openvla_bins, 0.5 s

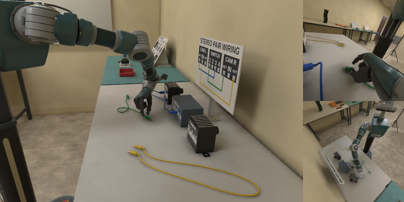R -20 61 1024, 18 97 -15, -63 0 -78, 0, tips 22 53 117, 21 86 125, 5 40 64, -10 38 59, -21 38 54. Base. Camera 463, 0 -93 -37

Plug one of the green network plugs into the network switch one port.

132 141 131 128 128 128 0 128 128 128 128 128 128 128 128 128 128 128 128 128 128 128 128 128 128
